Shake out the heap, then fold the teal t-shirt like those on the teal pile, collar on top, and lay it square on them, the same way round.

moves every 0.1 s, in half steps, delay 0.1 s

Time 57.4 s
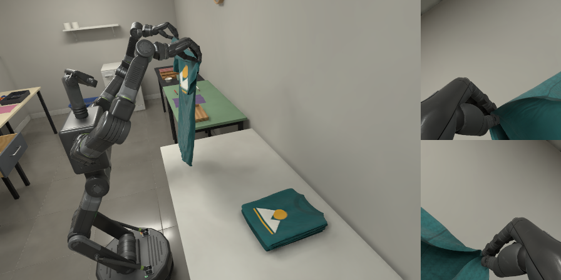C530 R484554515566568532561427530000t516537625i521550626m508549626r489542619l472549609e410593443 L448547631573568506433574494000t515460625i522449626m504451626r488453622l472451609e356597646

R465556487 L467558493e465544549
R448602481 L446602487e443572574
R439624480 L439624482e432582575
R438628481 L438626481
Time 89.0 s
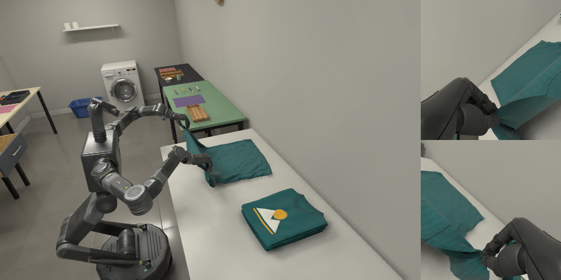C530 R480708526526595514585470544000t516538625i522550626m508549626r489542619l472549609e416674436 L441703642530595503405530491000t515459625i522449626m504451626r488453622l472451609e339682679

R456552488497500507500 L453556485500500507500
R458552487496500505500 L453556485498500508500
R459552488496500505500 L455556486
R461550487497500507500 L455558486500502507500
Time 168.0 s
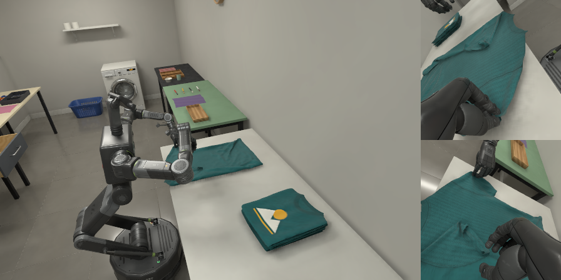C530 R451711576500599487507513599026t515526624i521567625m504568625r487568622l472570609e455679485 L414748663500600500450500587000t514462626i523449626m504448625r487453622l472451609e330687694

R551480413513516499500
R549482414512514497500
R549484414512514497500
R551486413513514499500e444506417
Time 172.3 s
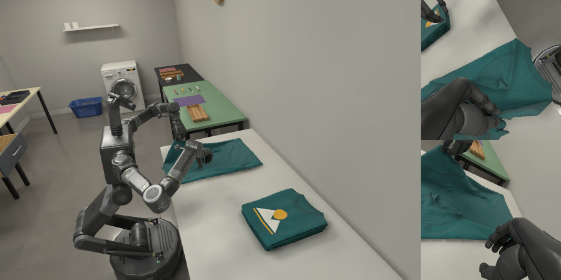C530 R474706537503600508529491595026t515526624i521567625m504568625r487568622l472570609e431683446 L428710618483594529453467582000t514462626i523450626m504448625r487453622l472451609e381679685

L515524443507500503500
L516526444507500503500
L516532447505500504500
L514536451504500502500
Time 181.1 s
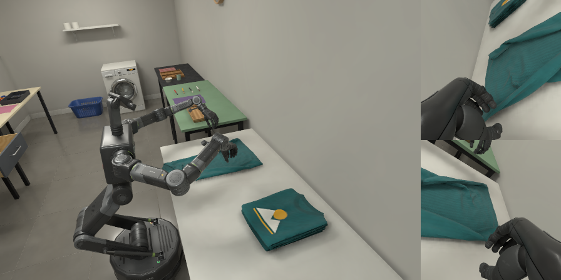C530 R511708552513599504529492595026t515526624i521567625m504568625r487568622l472570609e450684472 L486716673517598505429508570027t515474624i521433625m504432625r488433622l472430609e389688679

hold
B501500500
B508501500
B520503500
B534505500
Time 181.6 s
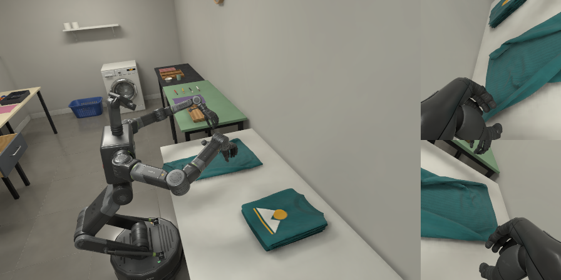C530 R512708553514599504529492595026t515526624i521567625m504568625r487568622l472570609e451684472 L487715673517598506429508570027t515474624i521433625m504432625r488433622l472430609e390688680

B543506500
B547506500
B543505500
B534504500
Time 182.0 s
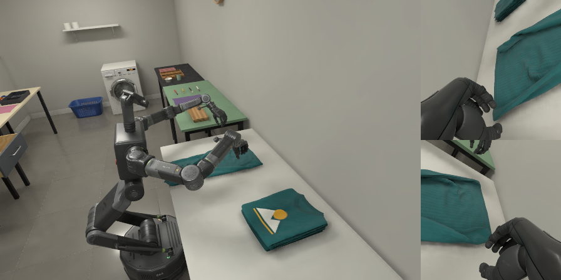C530 R530709561513599504529492595026t515526624i521567625m504568625r487568622l472570609e466684480 L505717682516599505429508570027t515474624i521433625m504432625r488433622l472430609e405688687

B520503500
R488490493
hold
hold
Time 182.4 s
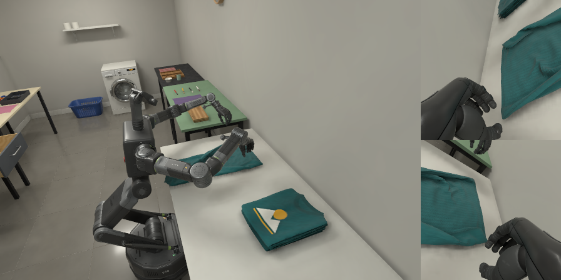C530 R537708564513599504529492595026t515526624i521567625m504568625r487568622l472570609e475684483 L511716685517598505429508570027t515474624i521433625m504432625r488433622l472430609e413688692

L502500499
hold
hold
hold
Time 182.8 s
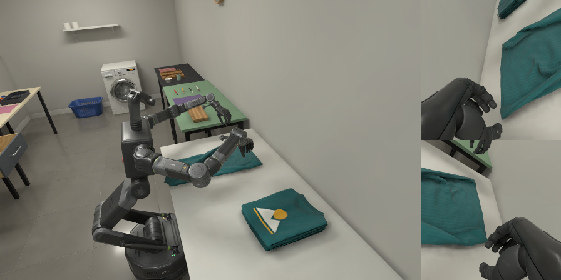C530 R536709564513599504529492595026t515526624i521567625m504568625r487568622l472570609e475684484 L511716684517598505429508570027t515474624i521433625m504432625r488433622l472430609e414688691

hold
hold
hold
hold
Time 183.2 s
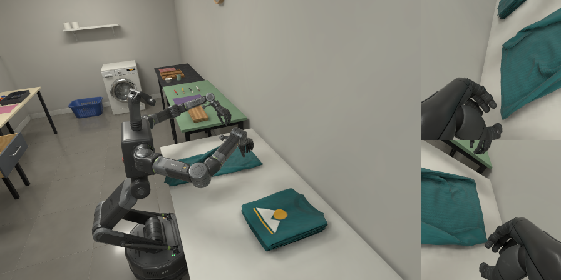C530 R536708564514599504529492595026t515526624i521567625m504568625r487568622l472570609e475684484 L511715684517598505429508570027t515474624i521433625m504432625r488433622l472430609e413688691

L507506496t500505500i500494500m500495500r500494500l501494500
L515516493502502499500t500507500i500492500m500493500r500492500l501492500
L524530489503502501500r500493500l500493500
L532538487503502501500
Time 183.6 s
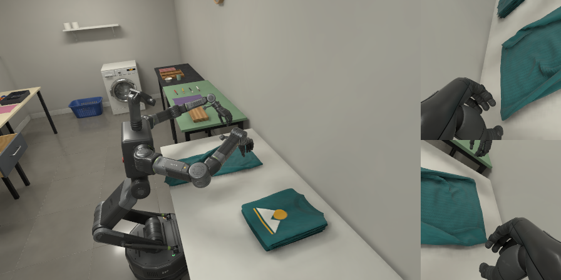C530 R536708564513599504529492595026t515526624i521567625m504568625r487568622l472570609e475684484 L513718684517598506429508570038t515479624i521427625m504427625r488426622l473424609e415689690

L535542485504502500500
L535544485504502500500
L535544485504502500500
L534546486504504500500
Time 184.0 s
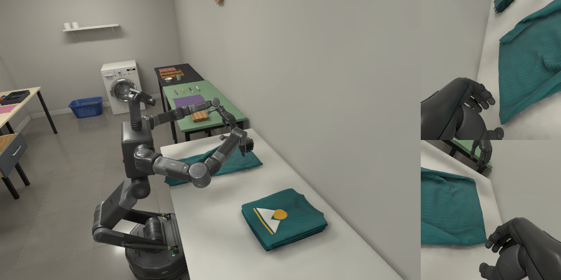C530 R536708564513599504529492595026t515526624i521567625m504568625r487568622l472570609e475684484 L520727681516598508430506571041t515481624i521425625m504425625r488425622l472422609e422691684

L532546487504504500500
L527548487504502500500
L520546490506502498500
L508546495507504500500
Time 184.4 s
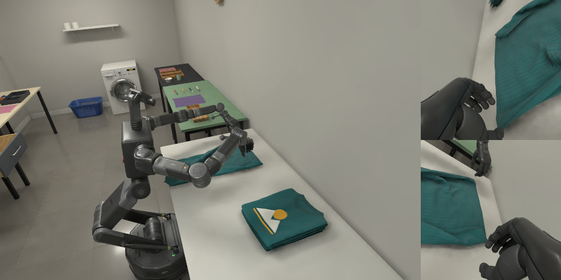C530 R536708564513599504529492595026t515526624i521567625m504568625r487568622l472570609e475684484 L527737678516598510432504573041t515481624i521425625m504425625r488425622l472422609e429693676

L502538499
L499532498
L497528499
L497526499
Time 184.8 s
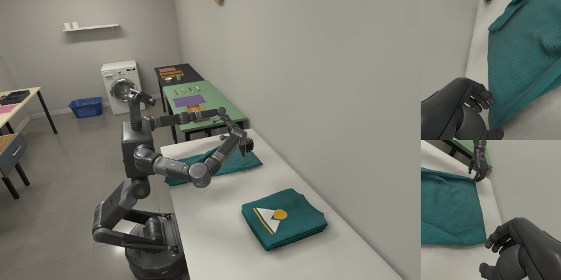C530 R536708564513599504529492595026t515526624i521567625m504568625r487568622l472570609e475684484 L528745678516598512433502574041t515481624i521425625m504425625r488425622l472422609e432695671

L497526499
L496524498
L496520498
L496516500
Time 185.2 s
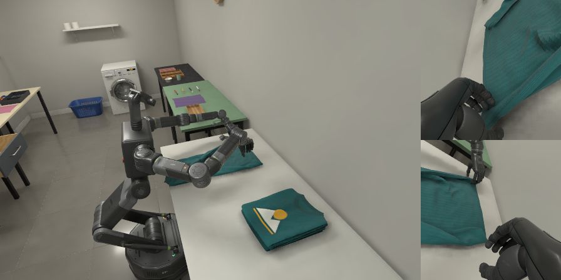C530 R536708564513599504529492595026t515526624i521567625m504568625r487568622l472570609e475684484 L528751678516598512433502574041t515481624i521425625m504425625r488425622l472422609e433697670

hold
hold
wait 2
Li500499500
L494498499
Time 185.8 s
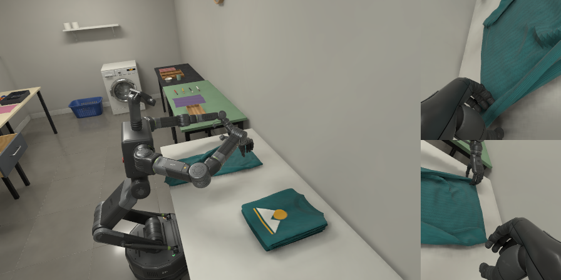C530 R536708564513599504529492595026t515526624i521567625m504568625r487568622l472570609e475684484 L528752678517598512433502574041t515481624i521425625m504425625r488425622l472422609e433698669

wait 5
Li501500501
hold
hold
Lt500496501i500505500m500504501r500505500l500505500
Li500507499
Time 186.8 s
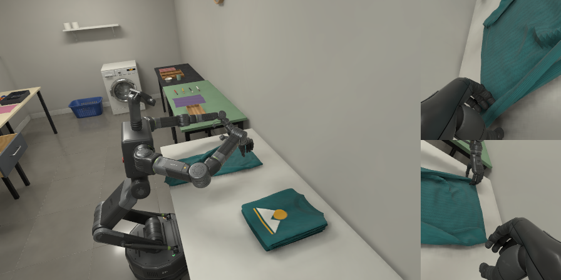C530 R536708564513599504529492595026t515526624i521567625m504568625r487568622l472570609e475684484 L528752678517598512433502574041t515481624i521425626m504425625r488425622l472422609e433698669

Lt500496500i500507499m500505500r500505500l500505500
Lt500495500i500507500m500506500r500505500l500505500
Lt500495500m500506500r500505500l500505500
Li500505500m500505500r500505500l500505500
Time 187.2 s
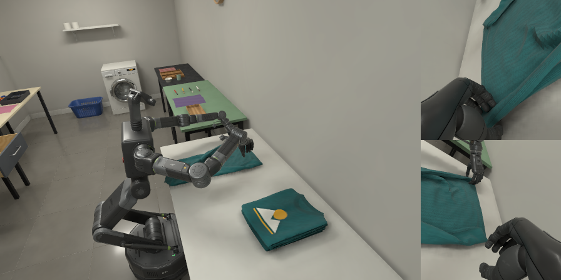C530 R536708564513599504529492595026t515526624i521567625m504568625r487568622l472570609e475684484 L528752678517598512433502574031t515477624i521431625m504431625r488431622l472428609e433698669

Lt500495500i500507500m500506500r500505500l501505500
Lt500495500i500507500m500506500r500505500l501506500
Lt500495500i500507500m500505500r500505500l500506500
Lt500495500i500508500m500506500r500505500l500505500
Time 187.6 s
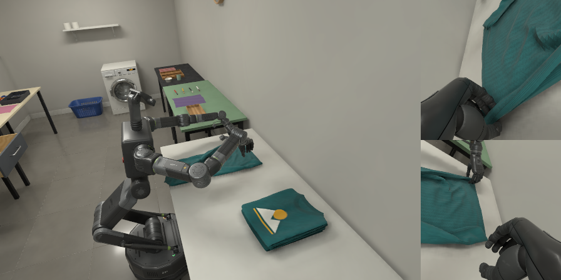C530 R536708564513599504529492595026t515526624i521567625m504568625r487568622l472570609e475684484 L528752678517598512433502574018t515471625i521437626m504438626r488437622l473435609e433698669

Lt500495500i500508499m500506500r500505500l500505500
Lt500494500i500508499m500506500r500505500l500505500
Lt500494500i500508499m500506500r500505500l500505500
Lt500494499i500507499m500506499r500506500l500505500
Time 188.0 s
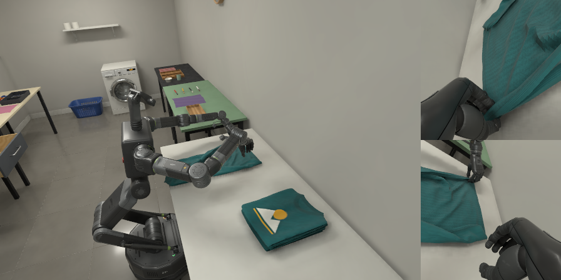C530 R536708564513599504529492595026t515526624i521567625m504568625r487568622l472570609e475684484 L528752678517598512433502574005t515465625i521445626m504445626r488443622l472442609e433698669

Lt500493499i500507498m500506499r500506500l500506500
Lt500491499m500506499r500506500l500506500
L496500500t501490497i499506498m500502499r500505500
Lt502483494i498510496m500505497
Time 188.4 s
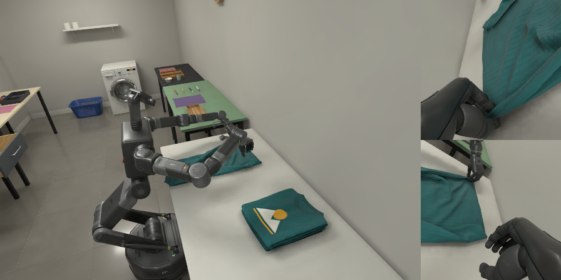C530 R536708564513599504529492595026t515526624i521567625m504568625r487568622l472570609e475684484 L528752678517598512433502574000t515464626i522449626m504449626r488450622l472449610e433698669

Lt502477491i498514495m501507496
hold
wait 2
L496492498
L496482498502500499500
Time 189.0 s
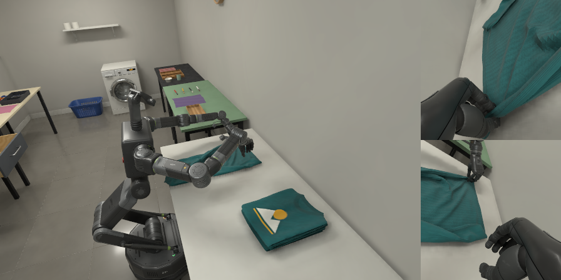C530 R536708564513599504529492595026t515526624i521567625m504568625r487568622l472570609e475684484 L528752678517598512433502574000t515463625i522449626m504449626r488453622l472451609e433698669

L498468494503502498500
L499458491506504498500
L500454486506504498500
L500456486506502498500e497478509
